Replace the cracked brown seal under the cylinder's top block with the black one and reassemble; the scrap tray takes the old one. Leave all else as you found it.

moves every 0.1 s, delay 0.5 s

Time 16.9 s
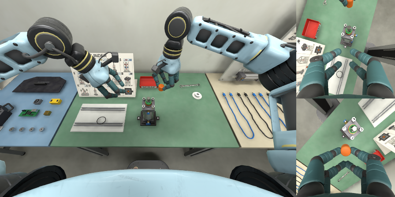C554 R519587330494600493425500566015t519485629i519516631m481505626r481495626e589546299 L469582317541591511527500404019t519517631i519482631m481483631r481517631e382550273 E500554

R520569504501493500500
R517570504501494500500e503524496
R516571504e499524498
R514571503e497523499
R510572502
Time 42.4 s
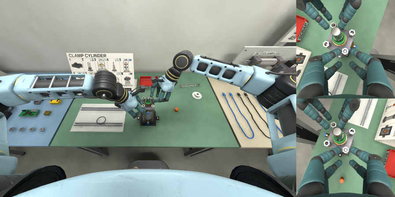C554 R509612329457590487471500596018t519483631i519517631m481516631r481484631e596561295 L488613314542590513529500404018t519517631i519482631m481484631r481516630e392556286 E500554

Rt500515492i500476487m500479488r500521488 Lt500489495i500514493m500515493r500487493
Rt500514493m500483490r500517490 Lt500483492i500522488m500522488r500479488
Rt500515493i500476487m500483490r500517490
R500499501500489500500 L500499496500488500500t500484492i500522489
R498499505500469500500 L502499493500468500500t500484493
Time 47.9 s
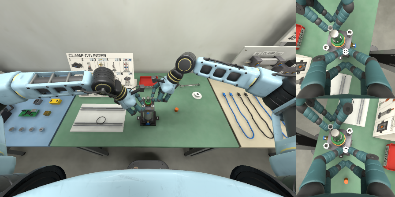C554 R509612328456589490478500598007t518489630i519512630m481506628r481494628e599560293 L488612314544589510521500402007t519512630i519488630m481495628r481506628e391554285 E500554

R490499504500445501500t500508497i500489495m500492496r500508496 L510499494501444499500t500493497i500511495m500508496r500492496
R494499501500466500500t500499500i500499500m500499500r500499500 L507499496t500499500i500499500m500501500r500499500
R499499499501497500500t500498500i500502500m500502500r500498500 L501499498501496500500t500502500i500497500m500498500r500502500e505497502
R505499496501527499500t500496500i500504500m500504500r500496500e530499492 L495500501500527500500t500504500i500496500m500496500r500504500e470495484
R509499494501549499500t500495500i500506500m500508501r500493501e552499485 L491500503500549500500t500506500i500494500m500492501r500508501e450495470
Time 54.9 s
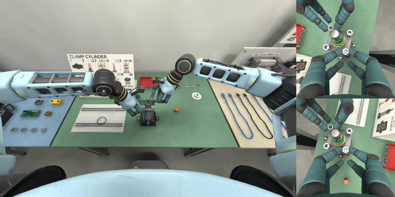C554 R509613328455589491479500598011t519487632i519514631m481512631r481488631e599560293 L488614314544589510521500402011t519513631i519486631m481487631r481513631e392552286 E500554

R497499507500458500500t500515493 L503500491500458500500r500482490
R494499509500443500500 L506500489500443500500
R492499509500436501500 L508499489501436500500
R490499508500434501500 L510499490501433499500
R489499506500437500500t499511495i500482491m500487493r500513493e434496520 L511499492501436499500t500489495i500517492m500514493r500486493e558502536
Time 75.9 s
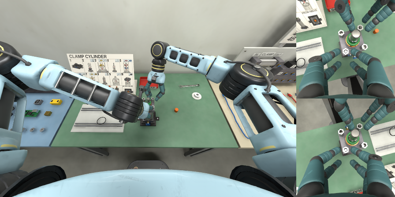C554 R506613332487589456404500529022t519481631i519519631m481519631r481481631e570560305 L491613311513589544596500472022t519519631i519480631m481481631r481519631e413543299 E500554

R503498492499535502500 L498498507501535498500
Rt500505500i500495500m500495500r500505500 Lt500494500i500504500m500505500
Rt500505500i500495500m500495500r500505500 Lt500496500i500504500m500505500r500495500
Rt500505499i500493498m500493498r500507498 Lt500499499i500504500m500504500
Rt500510495i500485493m500485493r500515493 Li500504500
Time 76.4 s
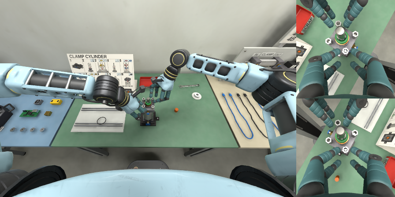C554 R509613329460590482459500591022t519481631i519519631m481519631r481481631e593560297 L488613313540590518541500409022t519519631i519480631m481480631r481519631e395544287 E500554

Rt500515492i500477487m500478488r500521488 Lt500494498i500504499m500505498r500496498
Rt500514493i500478489m500484491r500516491 Lt500488496i500512495m500513494r500488495
Ri500478489m500485492r500515492 Lt500483493i500520490m500521489r500480490
Rt500514493i500477488m500484491 Lt500483492i500522488m500519489r500481490
R499499501500488500500r500516491 L500500498500488500500t500485493i500520490m500514492r500486492e503495501
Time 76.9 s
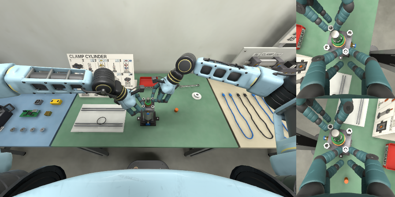C554 R510613328456589490480500598009t519487631i519513631m481510630r481490630e599559293 L488613315544589510521500402011t519514631i519486631m481488631r481512631e393546286 E500554

R498499505500468500500 L502500494500468500500t500487494i500517492m500511494r500488494
R496499509500449500500 L504500490500449500500t500488495i500515493m500510495r500490495
R493499510500439500500e445502529 L507499489500438500500m500509495r500491495
R491499509500435501500e437498528 L509499490500434499500i500514493
R489499506500434501500 L511499492501433499500t499489495
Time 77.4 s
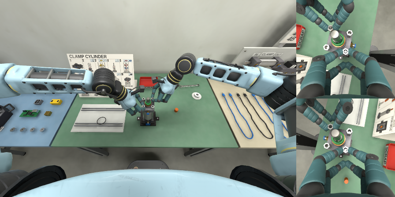C554 R509613328456589490479500598007t519489630i519512630m481505628r481495628e599559293 L488613314544589510521500402007t519511631i519488630m481495628r481506628e393546286 E500554

R490499504500445501500t500507497i500488495m500492496r500508496 L510499494501444499500t500494498i500507497m500505498r500495498
R494498501500466500500t500499500i500499500m500499500r500499500 Lt500499500i500500501m500500501r500500501
R500499498501496500500t500498500i500502500m500502500r500498500 L501499498501496499500t501502500i500498500m500498500r500502500
R505499496501527500500t500496500i500504500m500504500r500496500 L495500501500527500500t500504500i500496500m500496500r500504500e471498485
R509500494501550500500t500495500i500505500m500508501r500493501 L491500503500549500500t500506499i500493499m500492500r500507500e451498472
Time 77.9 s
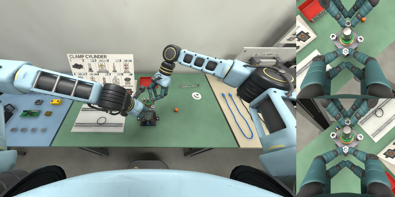C554 R508613331474589462418501558007t519489630i519512630m481505628r481495628e583561302 L490613312525590536581500442007t519511631i519488630m481495628r481506628e401542292 E500554

R511499491500561500500t500495501i500505500m500509502r500492502 L490500505500561500500t500506499i500494500m500490501r500509501e446498466
R510498489500565500500i500503500m500508502r500492502 L491499507500565499500t500504500i500497501m500491502r500508502
R508498488500567501500m500506502r500494502 L493498510500566499500t500501501
R505498489499556501500t500504500i500495500m500498501r500502501e544493474 L495497510501555498500t500493500i500509500m500502501r500498501
R503498492499535502500i500495500m500497501r500503501 L498497507501535497500t500495500i500505500
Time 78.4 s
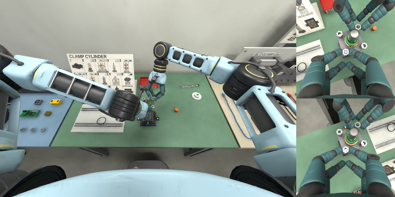C555 R507613331482589458408500540014t519485630i519515631m481508628r481491628e572560304 L491613311518589541591500460014t519515631i519485630m481492629r481509629e411542297 E500554

Rt500505500m500496500 Lt500495500i500505500r500496500
R500500498500505501500t500504500i500495500m500496500r500504500 L500500501500505499500t500496500i500504500m500504500r500496500
Ri500496499m500496499r500504499 L500500500t500496499i500506498m500505498r500495498
Rt500507497i500488495m500488495r500512495 Lt500491496i500515494m500514494r500486494
Rt500513494i500480490m500481490r500519490 Lt499485493i500523488m500521489r500479489
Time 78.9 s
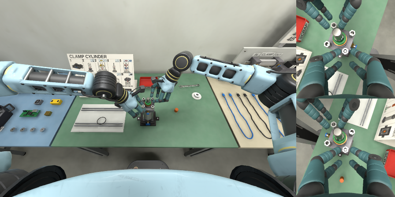C554 R509613329458590487471500596017t519483631i519517631m481516631r481484631e596560295 L488613314542590513529500404016t519516631i519484631m481484631r481516631e394543286 E500554

Rt500515492i500476487m500480488r500520488 Lt500485493i500524488m500519490r500481490
R500499501500489500500i500477488m500484491r500516491 L501500497500488500500t500484492i500524487m500517491r500483491
R498499505500468500500t500515493i500476488m500483491r500517491 L502500492500468501500
R496499508500450500500 L504500489500450501500
R493499509500438500500 L507499488500439500500t500485493
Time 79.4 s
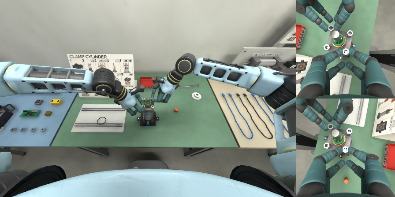C554 R509613328456589491479500598008t519488631i519512630m481507629r481493629e599559293 L488613315545589510521500402008t519512630i519488631m481494628r481506628e393544286 E500554

R491499508500435500500 L509499490501434499500
R489499507500433500500e431497524 L511499491501433499500e557496534
R490499504500445500500t500507497i500487495m500491496r500509496 L511499493502444499500t500492497i500512495m500508496r500491496
R494498501500466500500t500499500i500499500m500500499r500500499 Lt500499500i500499500m500500499r500500499
R500499498500497500500t500498500i500502500m500502500r500498500 L501499498501496499500t500502500i500497500m500498500r500502500
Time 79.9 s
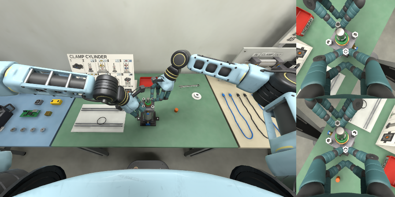C554 R509613330462589475446500584007t519489630i519512630m481505628r481494628e593560297 L489613313537590524554500416007t519512630i519489630m481495628r481505628e395542287 E500554

R506499496501527500500t500496500i500504500m500504500r500496500 L495500501500527500500t500504500i500496500m500496500r500504500
R509500494501549500500t500495500i500505499m500508501r500493501e551501486 L491500504500549500500t500506500i500495500m500493501r500507501
R510499491501561500500t500495501i500506500m500509502r500491502e561500479 L490500505500561500500t500506500i500495500m500491502r500509502
R510499489500566501500i500504500m500508502r500492502e561497474 L491499508500565499500t500503500m500492502r500508502
R509499488500567501500m500506502r500494502 L493498510500566499500t500501501m500494502r500506502
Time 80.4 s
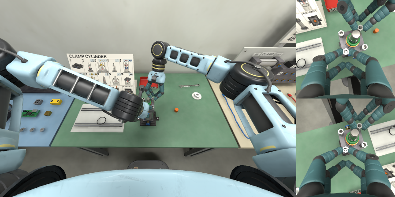C555 R506612332489589455403500524010t519487630i519513631m481506628r481493628e570560305 L492613311511589544597500476009t519513630i519487631m481493628r481507628e414540298 E500554

R506498489499555502500t500504500i500496500m500498501r500502501 L496497510501555498500t500491501i500504501m500502502r500498502
R503498492499535502500r500503501 L498497507501535498500t500496501m500503501r500497501
Rt500504500r500504500 Lt500495500i500504500m500504500r500496500
Rt500504500i500496500m500496500r500504500 Li500503500
Rt500504500i500496500 Lt500494498i500507497m500507497r500493497
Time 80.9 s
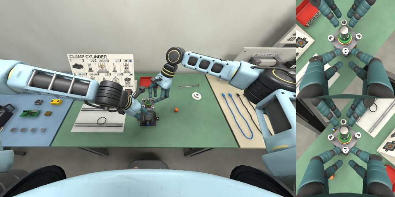C554 R509613330464590475443500582022t519481631i519520631m481516630r481484630e588560300 L489614312536590525557500418022t519520630i519481631m481484630r481516630e399541289 E500554

Rt499500500i500498500m500500501r500501500 Lt500489495i500515493m500515493r500484493
Rt500504498i500494497m500494497r500506497 Lt500483492i500523488m500522489r500477488
Rt500510495i500485493m500485493r500515493 Li500523488m500518490
Rt500516492i500477488m500477487r500523487 Li500523488
Rm500482490r500518490
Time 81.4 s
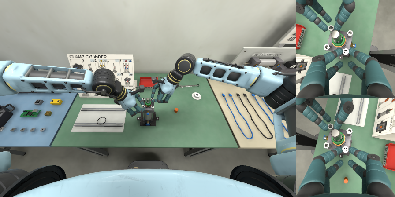C554 R509613328456589491479500598012t519486631i519515631m481513631r481487631e599559293 L488613315544589510521500402011t519514631i519486631m481487631r481513631e394543286 E500554

R500499501500489500500m500483490 L501499497500488500500m500516491
R498499505500469500500i500478489r500517491 L502500493500468500500
R495499508500450500500 L504500490500450500500
R493499509500438500500 L507500489500439500500
R491499509500434501500e437499528 L509499490501434499500
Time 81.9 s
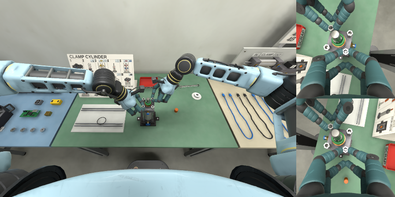C554 R509613328456589490479500598007t519488630i519512630m481505628r481495628e599559293 L488613314544589510521500402007t519511630i519488630m481494628r481505628e394543286 E500554

R489499507500433501500 L511499491501433499500e557496534
R490499504500445501500t500507497i500488495m500491496r500509496 L510499493502444499500t500492497i500512495m500508496r500492496e554498529
Rt500499500i500499500m500499500r500500499 L507499496501465499500t500499500i500499500m500499500r500499500e536500518
R500499498501497500500t500498500i500502500m500502500r500498500 L501499498501496499500t500502500i500497500m500498500r500502500e504499501
R506499496501527499500t500496500i500504500m500504500r500496500 L495500501500527500500t500504500i500496500m500496500r500504500
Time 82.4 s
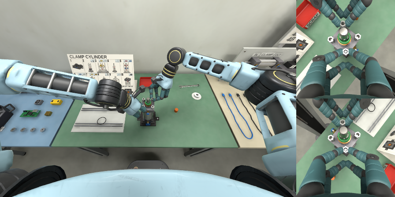C554 R508613331468589468431501572007t519489630i519512630m481505628r481495628e589561299 L489614312532590531569500428007t519512630i519488630m481494628r481505628e398541289 E500554

R509499494501549499500t500496500i500504500m500504500r500496500 L491500503500549500500t500506500i500495500m500494501r500508501
R510499491500561500500t500498500r500497500 L490499505500561500500t500506500m500492502r500509502
R510499489500566501500t500499501m500505501r500495501 L491499508500565499500t500503500m500492502r500509502
R508499487500567501500t500498500i500501500m500507501r500493501e558494470 L493498510500566499500i500498501m500494502
R506498489499555502500t500502501i500496500m500500502r500500502 L496498510501555498500t499496500i500503500m500501501r500498501
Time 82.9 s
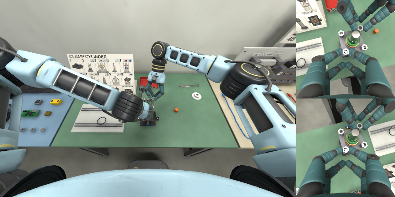C555 R506613332487589456404500529011t519487630i519514631m481507629r481493629e570559305 L491613311513589544596500472011t519514631i519486630m481492628r481507628e414539298 E500554

R503498492499535502500t500503501m500499502r500500502 L498498507501535498500i500504500r500497501
Lt500496500i500504500e498502499
Rt500504500i500496500m500498500r500502500 Lt500496500i500504500m500504500r500496500
Rt500502499i500497499m500496499r500504499 Lt500496500i500504500
Rt500508497i500488496m500487495r500513495 Lt500498499i500503499m500502499r500496499
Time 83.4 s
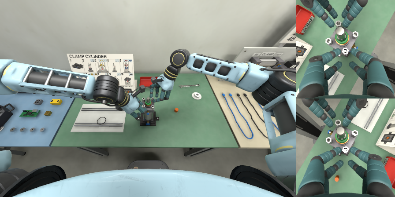C554 R509613329460590482459500591018t519483630i519518631m481514630r481486629e593560297 L488613313540590518541500409022t519519631i519481631m481483630r481517630e396541287 E500554

Rt500514493i500480490m500479489r500520490 Lt500494497i500510496m500510496r500489496
Rt500516493i500476488m500479488r500521489 Lt500488494i500519490m500518491r500481490
Rt500516493 Lt500485493i500523488m500520489r500480488
Ri500477488 Lm500516491
R500499501500489500500 L501499497500489500500t500485494m500517491r500483491
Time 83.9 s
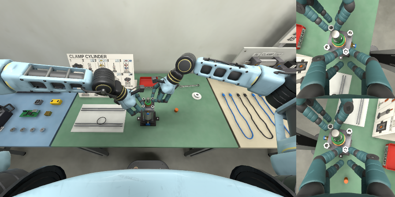C554 R509613328456589490479500598010t519486631i519513631m481511631r481488631e599558293 L488613315544589510521500402011t519514631i519487631m481487631r481512631e394542286 E500554

R498499505500469500500t500515493 L502499493500468500500r500484491
R496499508500450500500 L504499489500449500500i500522489
R493499510500438500500 L507499488500439499500
R490499508500434500500 L510499490500434499500e544492529
R489499506500433501500 L512499491501433499500e558494534
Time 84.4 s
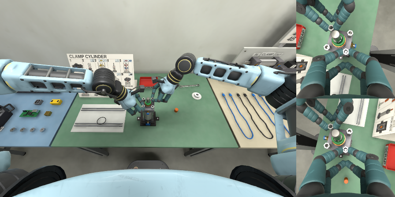C554 R509613328456589490479500598007t519488630i519512630m481505628r481495628e599558293 L488613315544589510521500402007t519512630i519489630m481494628r481505628e394542286 E500554

R490499504500445501500t500507497i500488495m500491496r500509496 L511499493502444499500t500493497i500512495m500509496r500491496
Rt500499500i500499500m500499500r500499500 L507499496t500499500i500499500m500500499r500499500
R500499498501497500500t500498500i500502500m500502500r500498500 L501499498501496499500t500502500i500498500m500498500r500502500
R506499496501527499500t500496500i500504500m500504500r500496500e529498493 L495499501500527500500t500504500i500496500m500496500r500504500
R509499493501549499500t500494500i500506500m500509501r500492501e551498486 L491500503499549500500t500506500i500495500m500493501r500508501
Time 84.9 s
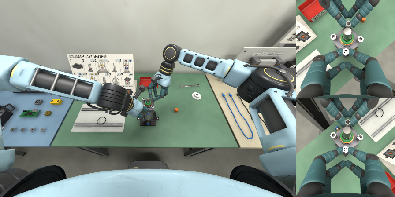C554 R508613331475589463418501557007t519489630i519512630m481505628r481495628e583561302 L490613312525590536582500442007t519512630i519489630m481494628r481505628e402539291 E500554

R510499491500561500500i500507500m500510501r500491501e561498479 L490500506500561500500t500506500i500495500m500492502r500510502
R510499489500566501500i500503500m500509501r500492501 L491499508500565499500t500503501m500492502r500509502
R509499488500567501500m500506501r500495501 L493498510500566499500
R506499489499555502500t499504500i500496500m500497501r500502501 L496497510500555498500t500496500i500504500m500502501r500497501
R503498492499535502500t500504501m500497501r500503501 L498498507500535497500t500495500i500504501m500503501r500496501
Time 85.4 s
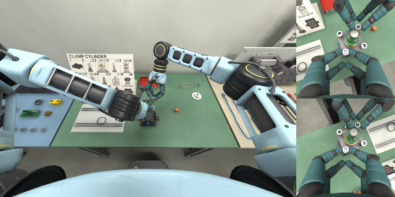C555 R507613331482589459408500540014t519485630i519515631m481508629r481491629e573560304 L491613311518589541592501460014t518515630i519485630m481491628r481508629e412538296 E500554

Ri500496500m500496500 Lt500495500
R500499497t500504500i500496500m500496500r500504500 Lt500495500i500504500m500504500r500497500
Rt500505500i500496500r500504500 Lt500498499i500503499m500503499r500496499
Ri500496500 Lt500494497i500511496m500510496r500489495
Rt500504498i500494498m500494498r500506498 Lt500488494i500519491m500518491r500481490
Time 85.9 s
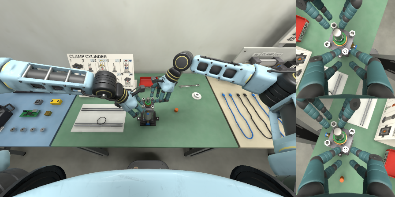C554 R509613329458590487471500596019t519483631i519518631m481516631r481484631e596559295 L488613314542590513529500404018t518518631i519483631m481484631r481516631e395540287 E500554

Rt500509495i500485493m500485493r500514493 Lt500485493i500524488m500522489r500478488
R499500502500489500500t500512493i500480490m500482490r500518490 L501499497501488501500i500522488m500517490r500483490
R498500506500468500500m500486492r500514492 L502499492501468501500t500485493i500522488m500517490
R496499509500450500500t500513494i500479489m500485491r500516491e460503524 L504499489500449501500
R493499510500439500500t500514494i500479489m500484491e445502529 L507499488500439500500m500517491r500483491
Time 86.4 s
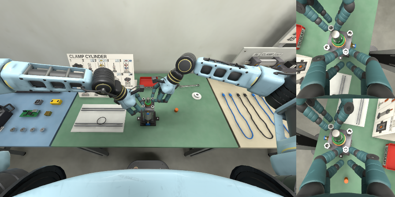C554 R509612328456589491479500598010t519487632i519514631m481512631r481489631e599559293 L488613315545589509521500402009t518513630i519488630m481492629r481507629e394541286 E500554

R491499508500435500500e438500527 L509499489501434499500
R489499506500433501500e431499524 L511499491501433499500
R490499504500445501500t500507497i500489495m500492496r500508496 L511499493502444498500t500493497i500512495m500509496r500491496
R494498501500466500500t500499500i500499500m500501500r500501500 Lt500499500i500499500m500500499r500500499
Rt500497500i500502500m500502500r500498500 Lt500502500i500498500m500498500r500502500
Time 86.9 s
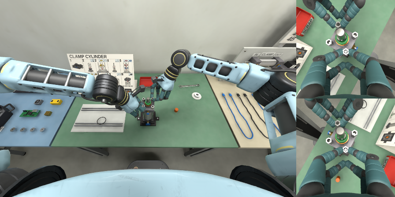C554 R509613330463589475445501584007t519488630i519512630m481505628r481494628e593560297 L489613313537590524555500416007t518512630i519489630m481494628r481505628e396539287 E500554

Rt500496500i500504500m500504500r500496500 L501499498t500504500i500496500m500496500r500504500
Rt500496500i500504500m500504500r500495500 Lt500504500i500497500r500504500
Rt500498500m500503500
R500500499t500498500m500506501r500494501 Li500497500m500494501r500507501
Rt500498501m500507502r500493502 Lt500502501i500497500m500493502r500508502
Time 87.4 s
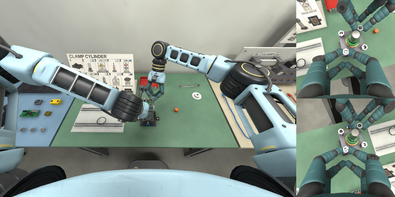C555 R506612332489589455403500524010t519487630i519513630m481507628r481494629e570559305 L492613311511589544597500476010t518513630i519487631m481493629r481506628e415536297 E500554

R500500499500504500500i500502500m500507502r500494502 L499500499500503500500m500493502r500508502
R504500497500521500500t499498501r500495502 L496500501500521501500t500502501
R508500495501541500500m500503501r500497501 L492500502500541501500m500497501
R511499492501557500500e559502482 L490500504500557500500
R511499490500564501500e563497476 L490499506500563500500
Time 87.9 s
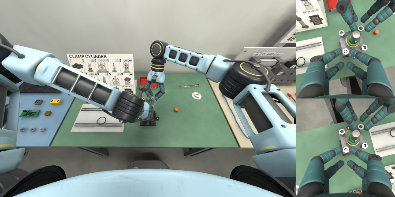C554 R506612332490589455402501522018t519483630i519518630m481512629r481488629e569559306 L492613311510589545598500478017t518517630i519483631m481488629r481511629e416536298 E500554

R509498488500566501500m500501500r500499500e559496472 L492498509500565499500m500499500r500501500
R507499487499563502500t500505500i500496500m500496500r500505500e550495472 L494498511500562498500t500495500i500504501m500505500r500496501
R504499490499545502500r500505500 L497497510501545498500
R502499494499525502500t500505500m500496500r500505500 L499498506501525498500t500495500i500504500m500505500r500496500
Rt500505500i500496501m500496500r500505500 Lt500495500i500506500m500505500r500495500
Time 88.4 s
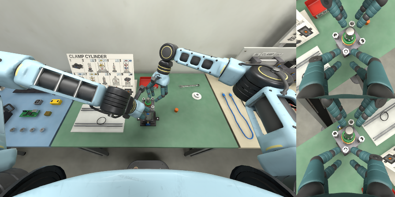C555 R508613331473590466422500563022t518481631i519519631m481519631r481481631e580560303 L490613311528590535578500437022t518519631i519481631m481481631r481518631e405537293 E500554

Rm500496500 Lt500496499i500507498m500506498r500493498
Rt500501500i500496500 Lt500491496i500515494m500514494r500485494
Rt500505498i500495498m500495498r500506498 Lt500485493i500522489m500520489r500479489
Rt500510495i500487493m500488494r500513493 Lt500485492i500522488m500517490
R500499499500496500500t500513494i500483491m500484492r500516491 L500499498500497500500t500484493i500522489m500516492r500484492
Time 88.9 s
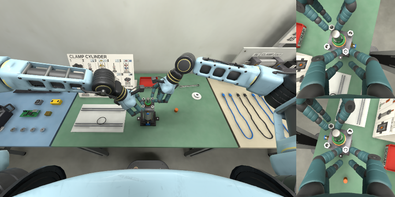C554 R509613328456589490478500598013t518486631i519516631m481515631r481486631e598558294 L488613315544589510522500403013t518514631i519485631m481486631r481515631e395539286 E500554

R499499503500479500500t500511495i500485493m500489495r500511494 L501500495500479500500t500484493i500523488m500516491r500483491
R497499507500458500500t500513494i500481491m500487493r500513493 L503500491500458500500m500517491
R494499510500443500500t500515493i500478489m500484491r500515491 L506499488500443500500r500483490
R491499510500436500500r500516491 L508499488500436499500
R489499508500434501500t500516493i500477488m500483491r500517491e435499525 L510499490501433499500
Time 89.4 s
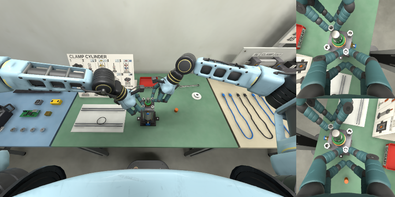C554 R509613328456589490479500598008t518489631i519513630m481507628r481495628e599558293 L488613315544589510521500402007t518512630i519489630m481495628r481505628e395540286 E500554

R489499505500437501500t500512495i500482492m500487494r500513494 L511499492501436499500t500488495i500518491m500513493r500487493
R492498502500455500500t500504499i500494498m500496498r500504498 L509499495501455499500t500496499i500506498m500504498r500496498
R496499500501480500500t500499500i500501500m500501500r500499500 L504499497501479499500t500501500i500499500m500499500r500501500
R502499497501513500500t500497500i500503500m500503500r500497500 L498499500501513500500t500503500i500497500m500497500r500503500e487499493
R507499495501540500500t500495500i500504500m500505500r500495500e541502490 L493500502500539500500t500505500i500495500m500495500r500505500
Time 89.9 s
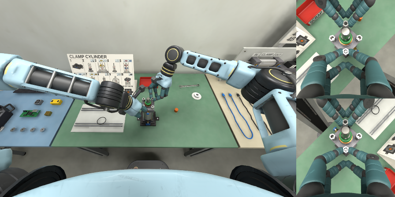C554 R508613331471589465424501565007t518489630i519512630m481506628r481495628e586561301 L489613312529590534576500435007t518512630i519489630m481495628r481505628e401536290 E500554

R510499492500556500500t500493500i500506500m500507501r500491501e558500482 L490500504500557500500t500506500i500493500m500492501r500509501
R510499490500564500500i500504500m500508502r500490502e562497476 L490500506500564500500i500495500m500491502r500509502
R509499488500566500500t500497500i500502500m500507502r500492502 L492499509500566499500t500502500m500492502r500508502
R507499487499563501500t500505500i500496500m500499502r500501502 L494498511501562498500t500496500i500504500m500501502r500499502
R505498490499545502500t500505500r500502501 L497497509501545497500m500502501r500497501
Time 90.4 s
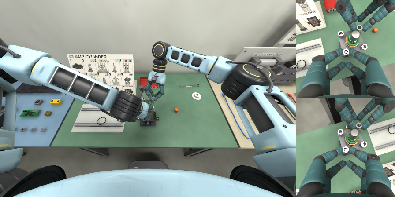C555 R506613331485589457406500534012t518487631i519515631m481509629r481493628e571560305 L491613311515589543594500466012t518515631i519486631m481492628r481508629e414535297 E500554

R502498494499525502500t500505500r500504500 Lt500495500m500504500r500496500
Rt500504500i500496500m500496500r500504500 Lt500495500i500504500m500504500r500496500
Ri500496500r500503500 L500499500500503500500t501500500i500501500m500501500r500498500
Rt500501500i500500501m500499500r500501500 Lt500496498i500508497m500508497r500492497
Rt500506497i500491496m500490495r500508496 Lt500490495i500517493m500516493r500483492
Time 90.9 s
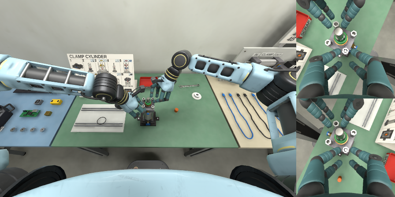C554 R509613329459590485466500594018t518483631i519518631m481516631r481485631e594559296 L488613314542590515535500406019t518517631i519483631m481484631r481516631e397537287 E500554

Rt500512494i500482491m500482491r500517491 L500500499t500484492i500524487m500523487r500476487
R500500500500497500500t500515493i500478488m500479488r500520489 L500500498500496500500t500485493i500522488m500518490r500482489
R499500503500479500500i500478488m500483490r500517490 L501500494500479500500r500483490
R497499507500458500500t500515493i500478488m500483490r500518490 L503500490500458501500i500522489
R494499509500443500500 L506500488500443500500
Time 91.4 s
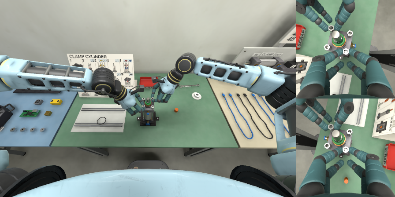C554 R509612328456589490479500598011t518487631i519514631m481511631r481489631e599558293 L488613315545589510521500402009t518513630i519488630m481491630r481509630e395539286 E500554

R492499509500436500500e440502529 L508499488500436500500
R490499508500434501500e435498525 L510499490501433499500
R489499505500437501500t500511495i500483492m500487493r500513493 L511499492502436499500t500489496i500517492m500513493r500487493
R492499502500455501500t500504499i500494498m500495498r500505498 L509499495502455499500t500496499i500506498m500505498r500495498
R496499500501480500500t500499500i500501500m500501500r500499500 L505499497501479499500t500501500i500498500m500499500r500501500
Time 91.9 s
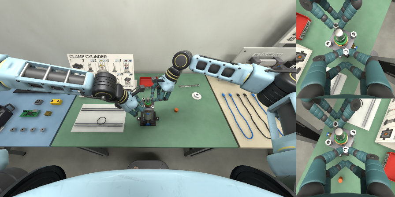C554 R509613330461589478453501588007t519489630i519512630m481505628r481494628e595559296 L488613313539590521547500412007t518512629i519489630m481494628r481505628e396537286 E500554

R502499497501513500500t500497500i500503500m500503500r500497500 L498500500500513499500t500503500i500496500m500497500r500503500
R507499495501540500500t500495500i500504500m500505500r500495500e542501489 L493500502500539500500t500504500i500496500m500496500r500504500e459502480
R510500492501556500500t500494500i500506500m500509501r500492501e558500482 L490500504500556500500e447502471
R511499490500564500500i500504501m500509502r500491502e561498477 L490499506500563500500i500497500m500495500r500505500
R509499488500566501500m500508502r500493502e559497472 L492499509500566499500i500497500m500493501r500507501
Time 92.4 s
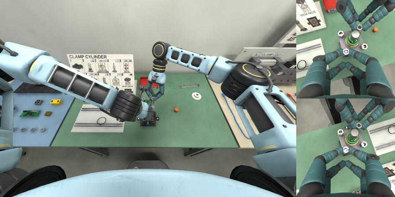C554 R506613332488589455403500526008t519489630i519513630m481506628r481494628e571560305 L491613311512589544597500474008t518513630i519488630m481494628r481506629e415534296 E500554

R507498488499563501500t500503501i500496501m500499502r500501502e552494471 L494498511501563498500t500497501i500503501m500500503r500501503
R504498490499546502500m500498501r500502501 L497497509501545497500i500503501m500500502r500500502
Rt500504501i500495500m500496501r500504501 L499498505501525498500t500497500i500504500
Rt500505500i500494500m500496500r500504500 Lt501500500i500501500
Rt500505499i500493498m500494498r500506498 Lt500496498i500508497m500507497r500493497
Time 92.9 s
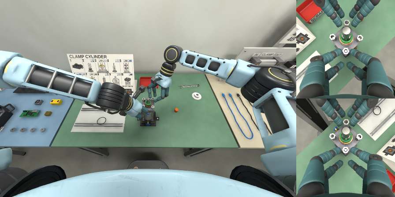C554 R508613330467590471435500576021t519481630i519519631m481515630r481485630e585560301 L489613312533590529565500424017t518517630i519483630m481488629r481511629e402534290 E500554

Rt500510495i500484493m500485493r500515493 Lt500489496i500517493m500516493r500484493
Rt500514493i500478489m500479490r500521490 Lt500484493i500524488m500524488r500477488
Rt500513494i500480490m500485492r500515492 Lm500519490
R500499499500497500500t500514494i500477489m500484492r500516492 L500499498500496500500t500485493i500523488r500482490
R499499503500479500500i500477488m500483491r500516491 L501500494500479500500e502499501
